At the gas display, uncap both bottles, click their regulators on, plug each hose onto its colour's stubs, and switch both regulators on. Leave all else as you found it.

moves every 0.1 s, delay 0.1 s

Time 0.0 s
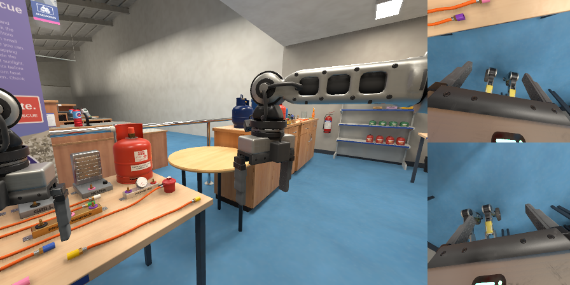C511 R526546338500600500589500546110e586494297 L422555311500600500589500546110e395511245 E473511

hold
E506510
E522535
E544568
E564600
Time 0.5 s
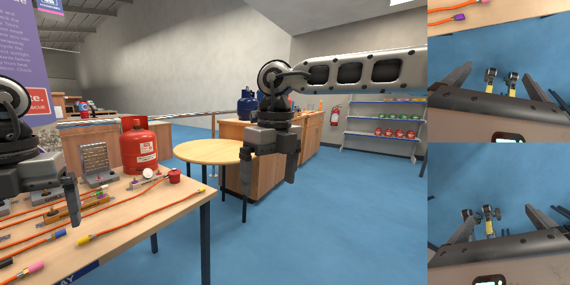C515 R531545336500600500591500542110e589493293 L426553315500600500591500541110e396510250 E475516

E576620
E577622
E567606
E547573
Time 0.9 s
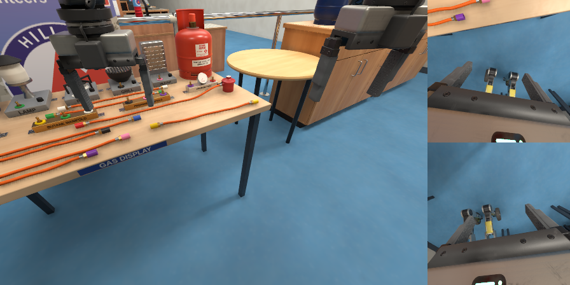C543 R563534324500600500599500512110e604482266 L456543336500600500599500512110e408499283 E493543

hold
hold
hold
hold
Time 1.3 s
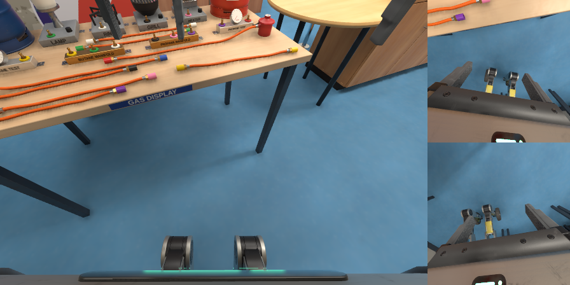C554 R574531318500600500600500500110e608479255 L469539343500600500600500500110e415496297 E500554

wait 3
R500499500 L500499500
R500495500e500495500 L500495500e500495500
R500489500e500489500 L500489500e500489500
R500484500e500484500 L500484500e500484500
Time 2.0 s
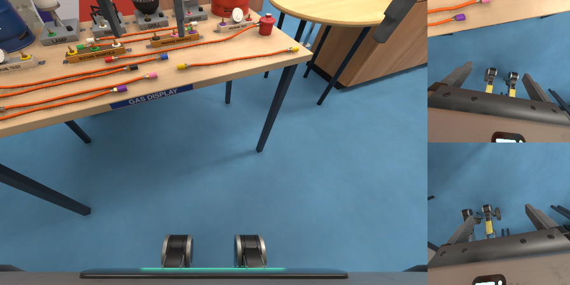C554 R574530318500600500600500500110e608479255 L469539343500600500600500500110e415496297 E500554

R500481500e500481500 L500481500e500481500
R500477500e500479500 L500477500e501478500
R500474500e499477500 L500474500e501477500
R500475500e499477500 L500475500e501477500
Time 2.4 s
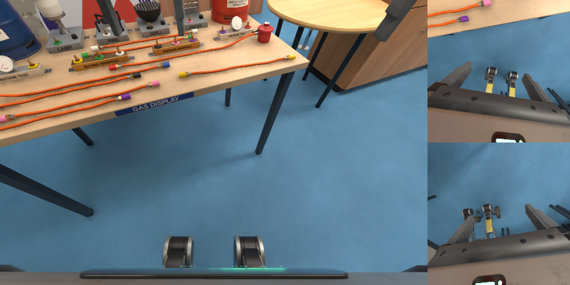C554 R574530318500600500600500500110e608480255 L469538343500600500600500500110e415497297 E500554

R500477500e499478500 L500477500e500478500
R500480500e500479500 L500480500e500479500
R500480500e500479500 L500480500e500479500
R500479500e500479500 L500479500e500479500
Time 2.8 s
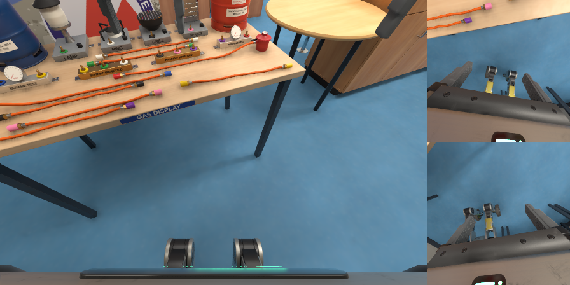C554 R574529318500600500600500500110e607479255 L469537343500600500600500500110e415496297 E500554

R500480500e500479500 L500480500e500480500
R500479500e500479500 L500479500e500480500
R500480500e500480500 L500480500e500480500
R500480500e500480500 L500481500e500480500
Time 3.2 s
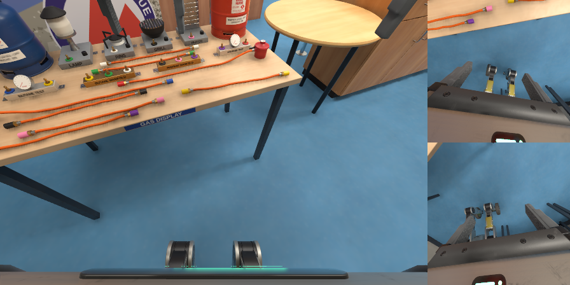C554 R574529318500600500600500500110e607479255 L469537343500600500600500500110e415496297 E500554

R500480500e500480500 L500480500e500480500
R500480500e501480500 L500480500e500480500
R500480500e500480500 L500480500e500479500
R500480500e500480500 L500480500e500479500
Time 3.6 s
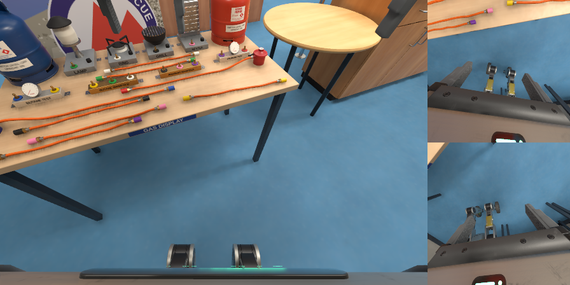C554 R574529318500600500600500500110e608478255 L469538343500600500600500500110e415495297 E500554

R500480500e500480500 L500479500e500480500
R500480500e500480500 L500480500e500480500
R500481500e500480500 L500481500e500480500
R500481500e500480500 L500481500e499480500
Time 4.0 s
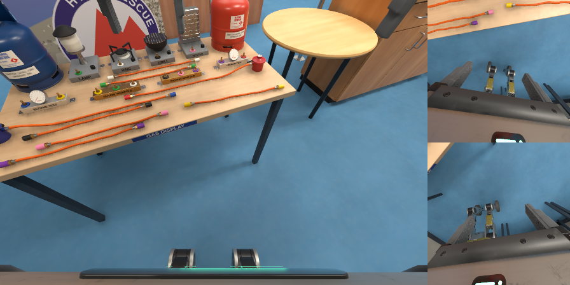C554 R574529318500600500600500500110e608479255 L469537343500600500600500500110e415496297 E500554

R500480500e500479500 L500480500e500480500
R500480500e500479500 L500479500e500480500
R500482500e501480500 L500482500e499480500
R500486500e502482501 L500487500e498482501
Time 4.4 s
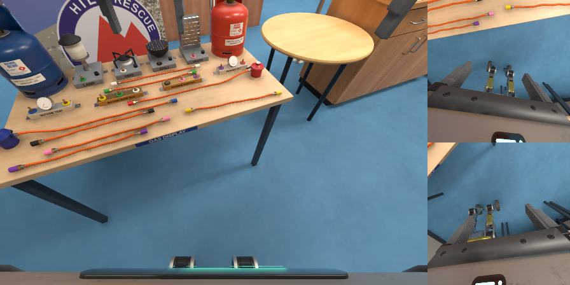C554 R574529318500600500600500500110e607479255 L469537343500600500600500500110e415496297 E500554

R500492500e501489501 L500492500e499489500
R500497500
hold
hold
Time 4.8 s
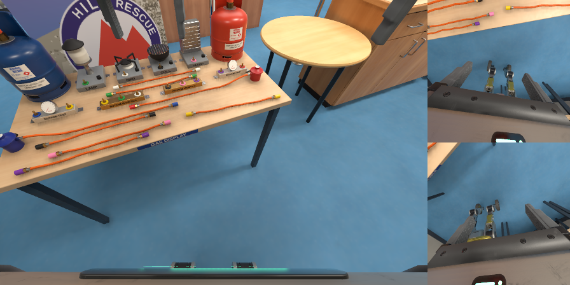C554 R574531318500600500600500500110e608479255 L469539343500600500600500500110e415496297 E500554

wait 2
B501500501
B507500507
B519500518
B532501531
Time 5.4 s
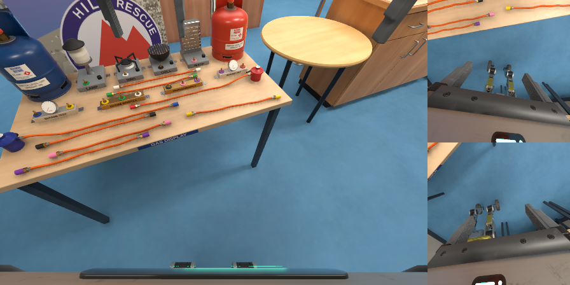C554 R574530318500600500600500500110e608479255 L469539343500600500600500500110e415496297 E500554

R499501504 L498502503 B543502542
B552502550
R498500501 B559503557
R499500501 B564504562
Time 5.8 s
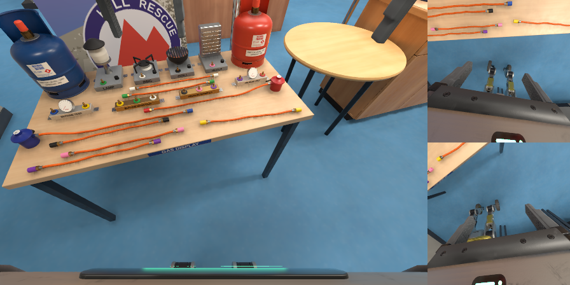C554 R574530318500600500600500500110e608479255 L469539343500600500600500500110e415496297 E500554

L499500501 B566504564
B565504564
B561503560
B555503554
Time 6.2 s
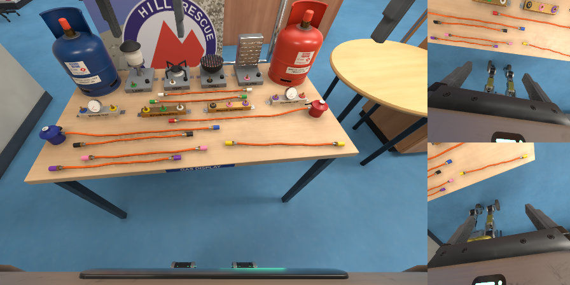C554 R574531319500600500600500500110e607478260 L469539342500600500600500500110e413496298 E500554

B547502546
B537502537
B526501526
R501499498 L501499498 B513500513
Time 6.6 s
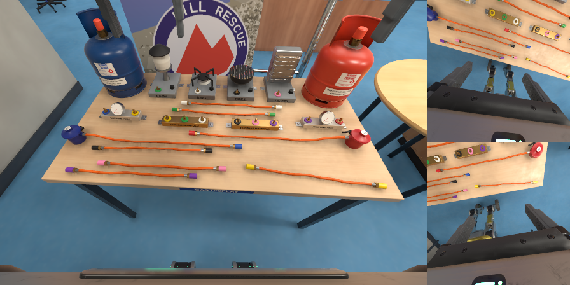C554 R574531318500600500600500500110e608478254 L469539342500600500600500500110e415496296 E500554

R502499497 L502499499 B508500502
B516500494
B532499488
R499502505 B546499484
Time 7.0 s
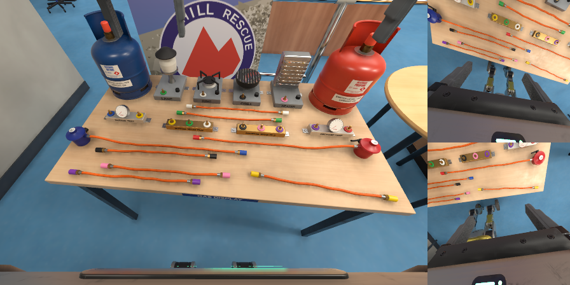C554 R574530318500600500600500500110e608479256 L469538343500600501600500500110e415496298 E500554

B555499481
B557499481
B553499482
B543500485
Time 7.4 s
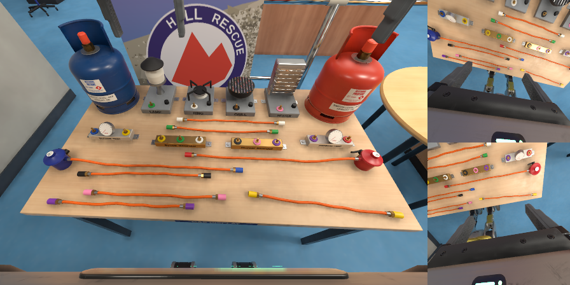C554 R574530318500600500600500500110e608479255 L469539343500600500600500500110e415496297 E500554

B529500490
B513500496
hold
hold
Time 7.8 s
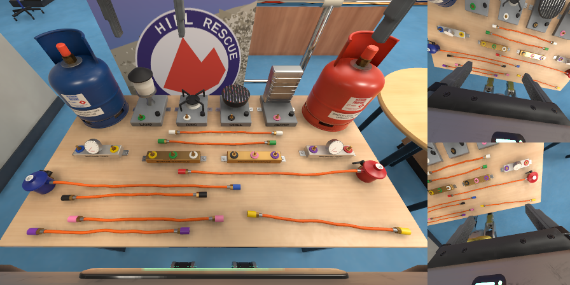C554 R574531318500600500600500500110e608479254 L469539343500600500600500500110e415496296 E500554

hold
hold
hold
hold
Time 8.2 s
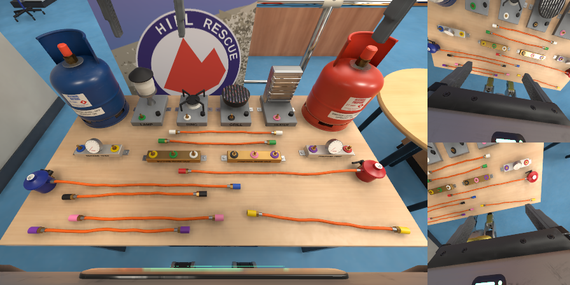C554 R574530318500600500600500500110e608479255 L469539343500600500600500500110e415496297 E500554

R501503500500508505500 L499503499497493495500
R501506501499516511500 L497507499493486489500
R502508501498524516500 L495509499490479484500
R502509502497529519500 L494508499488475481500
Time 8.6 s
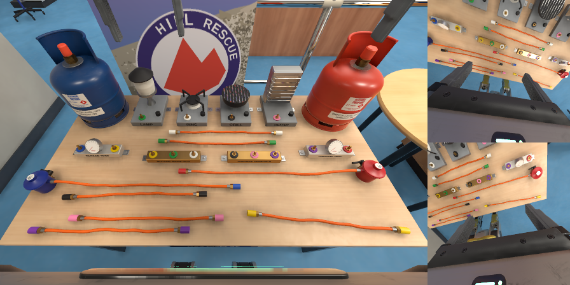C554 R574532318492600500599508489110e610481254 L469540342508600496599493510110e412498297 E500554

R501509503496531520500 L494506499486473480500
R501508505495531521500 L494504501485472481500
R501507507494530521500 L492502504485472482500
R502506507492530521500 L490500505485472482500e478514488
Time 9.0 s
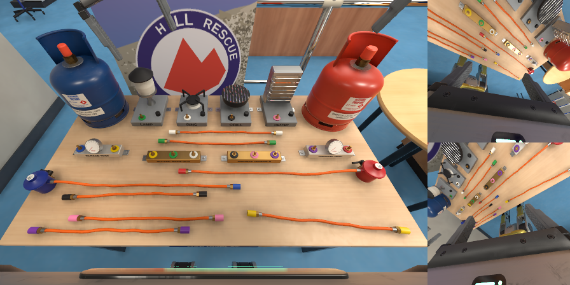C554 R575535320464593504578532447110e618490249 L466543342539591486582473550110e402506294 E500554

R503505508491529521500 L488498507484473482500
R503504510491529522500 L487497508483473482500
R504503513491528523500 L485496510483473482500
R505500515491528523497 L483495512483473482497
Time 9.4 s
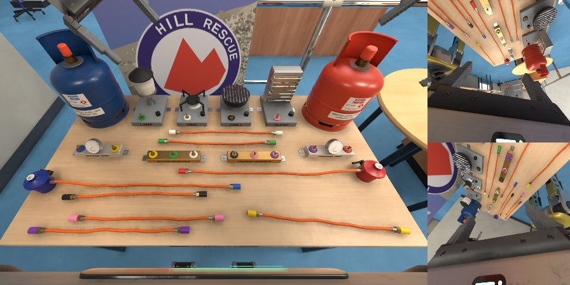C554 R576538324438576516529542414110e625503244 L461542346570571489541473587110e391515286 E500554

R507498517491527523500 L482493513482474482500
R508497519491526525497 L481492515482474482494
R510496522491526526500 L480492517482474482500
R512494523491525526497 L478492519482475481497e488508485
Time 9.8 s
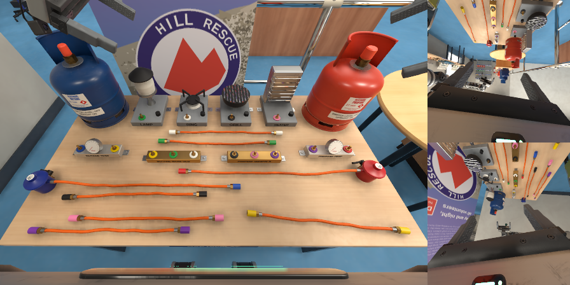C554 R579537331425558533485533407104e628513241 L454540351586552502504490599104e386519281 E500554

R514492525492524527500 L476491520483475480500
R516491527493524528497 L475491522483475480497
R518490528493523529500 L474492523483476479500
R519489528493522530497e498523500 L472492524483476479497
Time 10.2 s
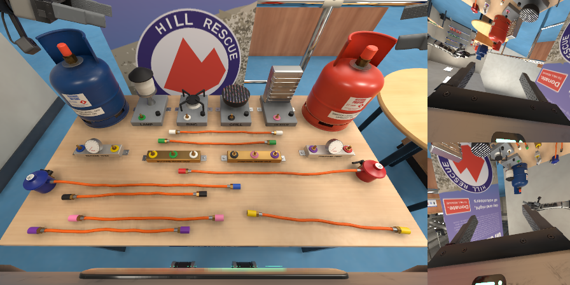C554 R585533343424528558440503420098e629534240 L443535361592526528466524591098e380524273 E500554

R519489529494521531500e499511500 L470493525483476478500
R520489530494520531496e498513505 L469494525483476478496
R522489532494518532500e497516509 L469496526483477477500
R522487532495517533497 L470496526483477477497
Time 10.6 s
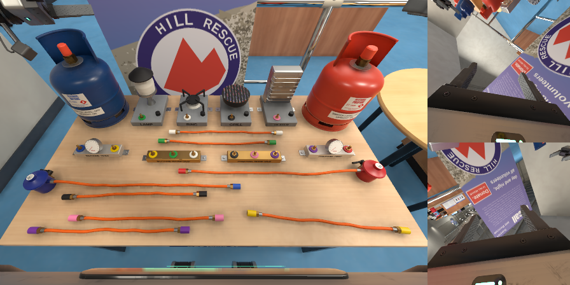C554 R593529354435505576427470439091e629538241 L431533370585510552452555568091e377526270 E500554

R522490532494516533500 L469501526483477477500
R522491532494516533497 L470503525484478477497
R524495532493515534500 L472507524483478477500
R525499531493514534497 L473508524483478476497
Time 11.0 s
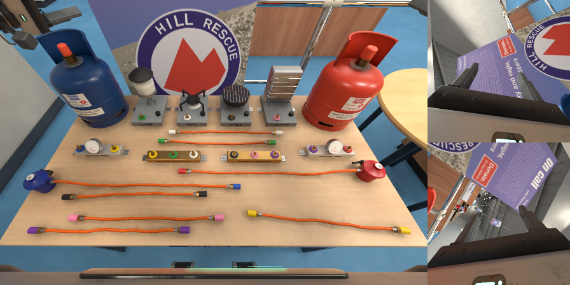C554 R604524369461484591443427463085e626546249 L417533382562500579461587531085e376528267 E500554

R526502530492513534500 L472510523484477476500
R525505529491513534497 L470512522484477476497
R525509528491513534500 L468512520485477476500
R525512526491513534496 L466512518486477476496
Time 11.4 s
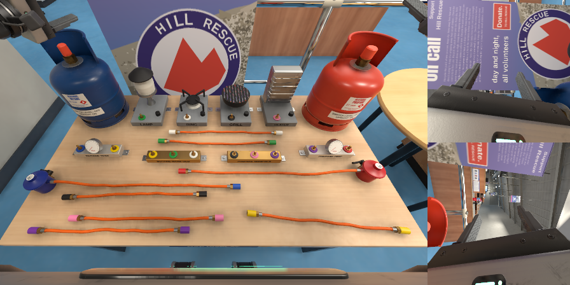C554 R613525380485482597476405479079e624546256 L406537391536503593486599502079e377529268 E500554

R524516524490513534500 L466513516486477475500
R524519522490513534497 L466513515487477475497
R522523519490513533500 L466512514488476475500
R520525517490513533497 L467512512489476474497
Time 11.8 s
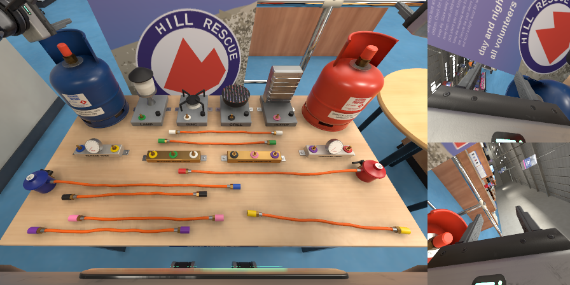C554 R623531391510495599524403492072e622543265 L392542398507515599526595484072e379528273 E500554

R519527513489514533500 L469510510491477474500
R517529510489515533497 L471510509492477474497
R513530507489515533500 L475510507493477473500
R510530505489516532500 L479510506493477472500
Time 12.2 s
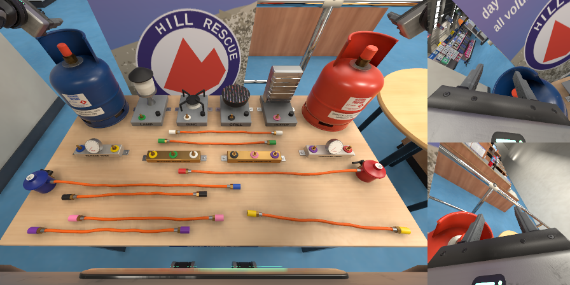C554 R632543397527519594566425496066e618542273 L378547403482532593565575487066e384528280 E500554

R505529501489517532500 L484513503493477472500
R499528499489517531500 L490515501493478472500
R494525497489516529500 L496519498492480472500
R491521495489515527497 L501522495492481473497
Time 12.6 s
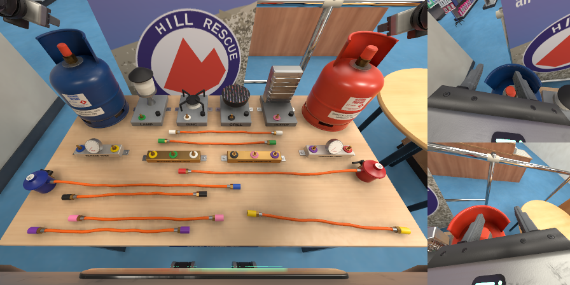C554 R634557398532551580593467484066e610541284 L371554404470554579593536510066e393528290 E500554

R489517494489514524497 L506522494492483475497
R488513494490512520500 L509520494492486479500
R489509494493509514500 L509515495494490484500
R492505495495506509500 L507510496496494490500
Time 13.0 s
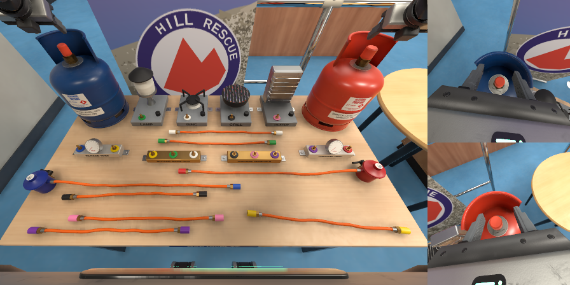C554 R629563396526570566595493470063e605539289 L373562402475571566596508528063e398528295 E500554

R496502497497503505500 L504505497498497495500
hold
hold
hold
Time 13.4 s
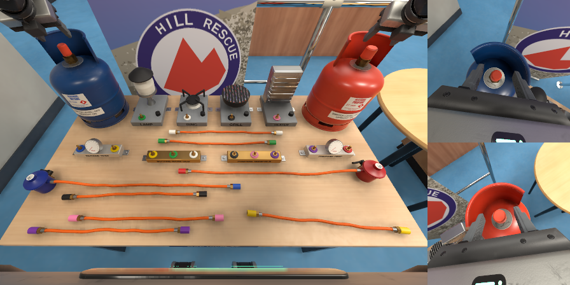C554 R627564394523575562594500465063e603539291 L375564401478575562594500534063e400528296 E500554

hold
hold
L499499500
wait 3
R501511504 L500512501
R502522508 L500523503
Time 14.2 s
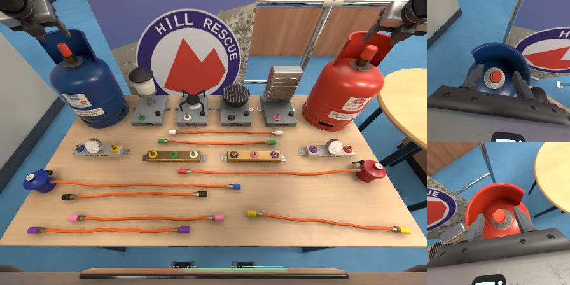C554 R627564394523575562594500465063e603539291 L375564401478575562594500534063e400528296 E500554

R501526507 L499527503
R501521503 L500522502
R501513500 L499513500
R500507500501500500478 L500506500500500500472
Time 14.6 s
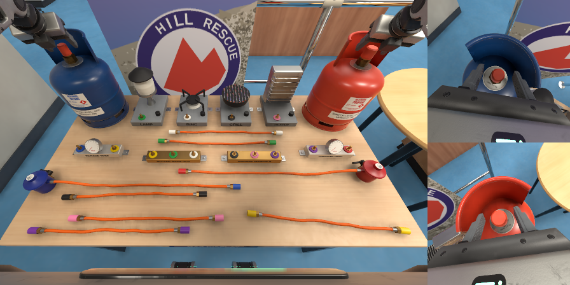C554 R628574397523575562594500465063e600542293 L375575402478575562594500534063e402533297 E500554

R500504500 L500503500
R501502500500501500460 L500502500500500500460
R500500500500500500460 L500501500500500500465
L500500500
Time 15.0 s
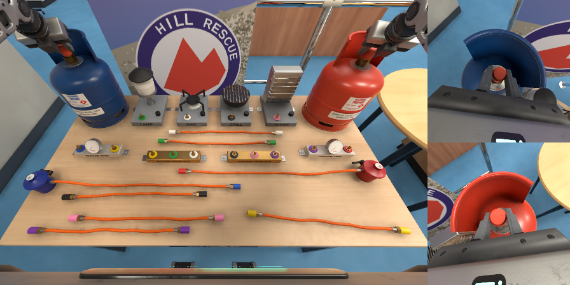C554 R628576397523575562594500465032e600542293 L375576402478575562594500534026e402533297 E500554

hold
hold
R501493500 L500494500
R501486500 L500486500
R501474500 L500474500
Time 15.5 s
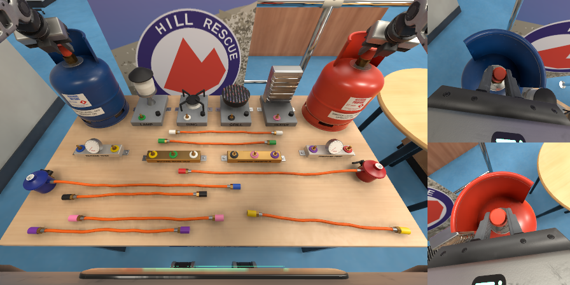C554 R628576396523575562594500465032e601542292 L375576401478576561594500534026e402533296 E500554

R500461498501501500500 L501462499
R497470489500503500500 L506468494
R493482480500505500500e522500482 L510481490
R489498469500506500500 L515496483e475498480
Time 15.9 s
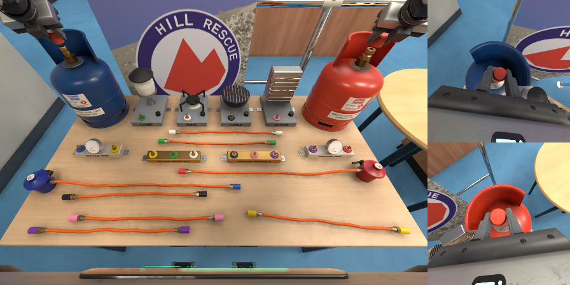C554 R627564395524575562593500463032e603539292 L376565401478575562594500534026e400529296 E500554

R487513461500508500500 L519511478e474502475
R485525458499509500500 L521523477e477507476
R485528457499509501500 L521526477e481509478
R485529456500509501500 L521527477
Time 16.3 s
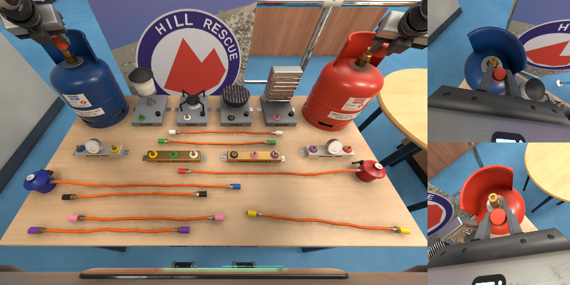C554 R621569378532575558588499452032e616545275 L384569391477575562594500534026e387531284 E500554

R485530455500509501500 L522527477
R485530456499509500500 L522527477
R485530456499510500500 L522528477
R484530455500510500500 L522528478
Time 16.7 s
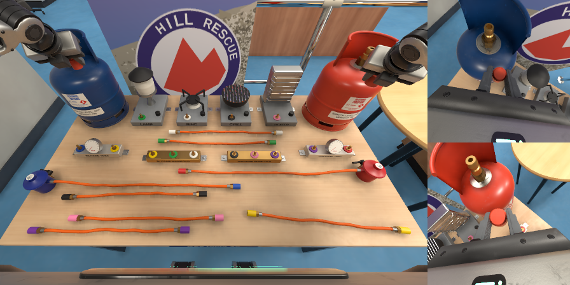C554 R616580361539575554581500442032e621546265 L392578383478575562594500534026e384533279 E500554

R485530455500510501500 L521529480
R485531455500510501500 L521530481
R485531455499510500500 L522531481
R485530456499509500500 L522531481
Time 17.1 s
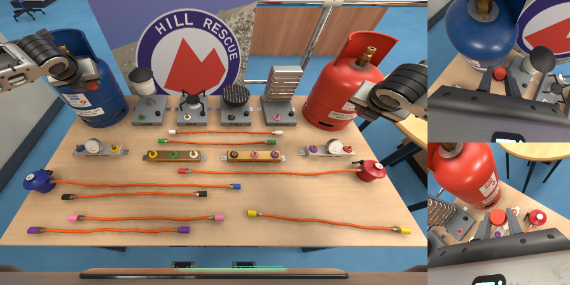C554 R609592342546575548572500431032e624547256 L402591374478575562594500534026e382537276 E500554

R486529456500509500500 L521531482
R485529456500510500500e500505493 L521531483
R485529458500510500500 L521531483
R486529461500509500500 L520531484
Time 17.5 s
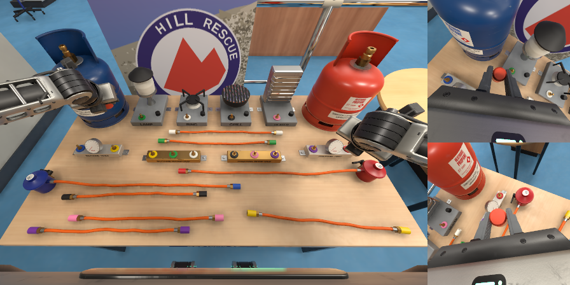C554 R603605323552575541562500421032e625549251 L411604366478575562594500534026e382543275 E500554

R488531463499508500500 L518532485e506513503
R490532468499506500500 L515534488e508513505
R492535475500505501500 L512536491
R495536485500504500500 L508536494
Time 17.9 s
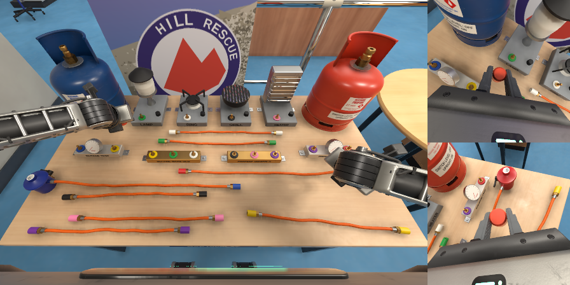C554 R597620306557575534552500414032e622557249 L419620359478575562594500534026e386551277 E500554

R497535492 L504535496
R498532496 L502532498
R499529498 L501529499
R500525500500500501500 L500525500
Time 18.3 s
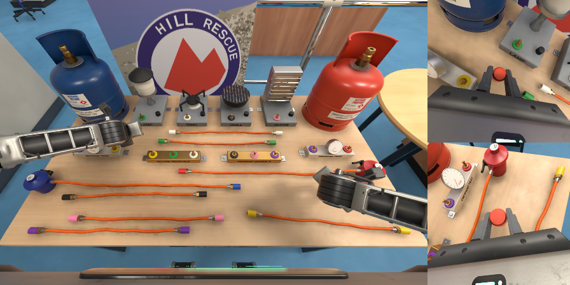C554 R596633303558575532549499413032e619563248 L421633358478575562594500534026e390557278 E500554

R500522500 L500522500
R500517500 L500516500e506506503
R500511500 L500511500e504503503
R500505500 L500505501
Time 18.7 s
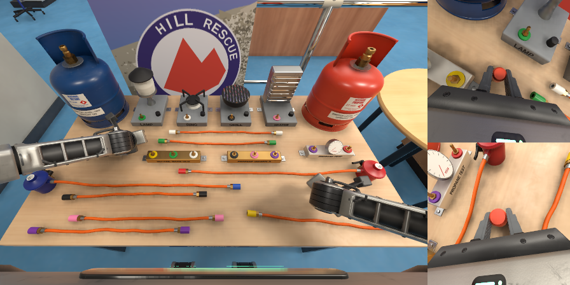C554 R596643303558575532549500413032e617568248 L421643357478575562594500534026e393561279 E500554

R500501500
hold
hold
hold
R500499501500500500518 L500500499500500500524
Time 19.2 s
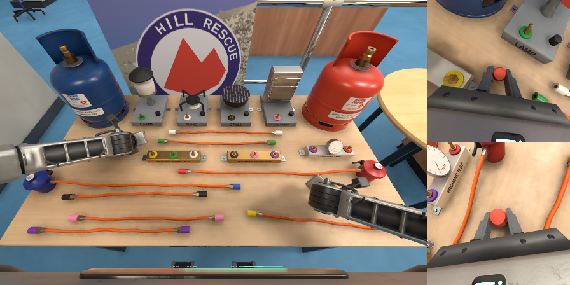C554 R596644303557575532549500413032e616568248 L421644358478575562594500534026e393561279 E500554

hold
R500499500 L500499500
R500497500 L500496501
R500487500e504492502 L500486501
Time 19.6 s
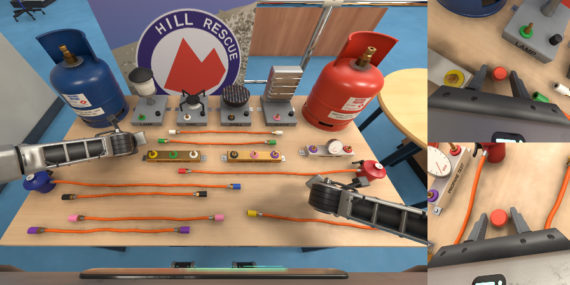C554 R596643303557575532549500413050e616568248 L421644357478575562594500534050e393561279 E500554

R500475500e508486502 L499474500500499500504
R503463501500501499500e511481501 L497461498501496501500
R507458503501503499509 L494454496502491502509
R514467507501506499500 L489459492504482504500
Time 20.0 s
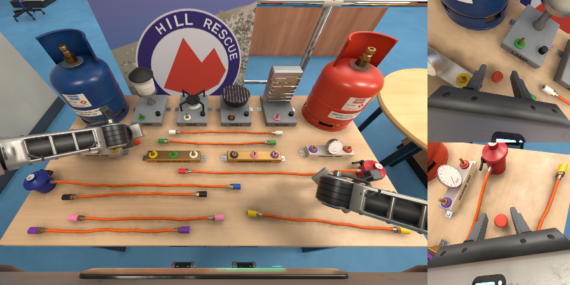C554 R597629303558575532548500412050e620561249 L419628357473574562592500540063e389555278 E500554

R519481509501509498515 L483470488505474505509
R522490511501510497500 L478478484505469505500e505501506
R523494511501510498507 L472481479505468505509e504500505
R524494511501510498500 L466483474504468504500
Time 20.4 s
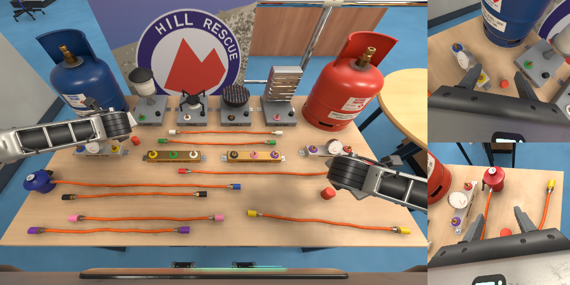C554 R605624307564573525537500407071e621558249 L412618351448568552572502570080e389555279 E500554

R524494511501510497506 L461487469502469502505
R523494511500510497500 L455492466502469502500
R522494511500510498506 L452496465502469502503
R522494510501510498500 L451500464501471502500
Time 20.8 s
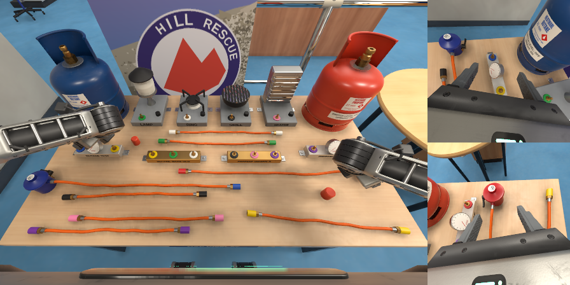C554 R615621312569570516523500403084e621558251 L395613338428564525533501594089e387554276 E500554

R521494510501510497506 L452503463500473503503e489494487
R520494510500509497500 L453506462500474503500
R519496510500508498504 L454508463500475503500
R519500509500508498500 L457514465500476503500
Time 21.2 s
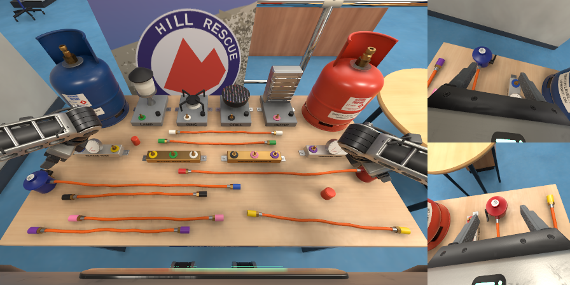C554 R625618316574568505507500400094e620559255 L372615320421561491489500599092e381552268 E500554

R517506507500508498500 L463519469499479503500
R510514505500505498500 L478522480499485502500
R504518502501502499500 L492521493500492501503
R500514500 L500513500
